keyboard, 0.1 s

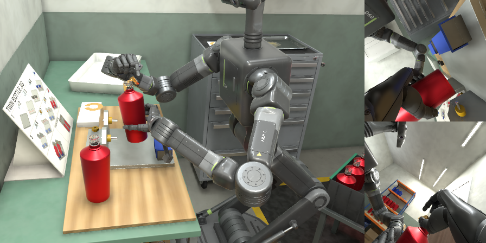R -135 449 1175, 41 33 -85, 22 -94 -26, 8, tips 15 31 124, 16 63 125, 6 44 74, -10 40 66, -21 39 60. L -139 600 1139, -86 24 45, -46 -1 -89, 70, tips 17 0 125, 21 -85 125, 5 -85 126, -12 -86 122, -27 -87 109. Base. Camera 762, 2 46 89, 100 -5 0

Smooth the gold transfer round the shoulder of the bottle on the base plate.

R> d3 s1 i1 e2 j1 L> a1 r1 w1 i1 e2 j1 x15
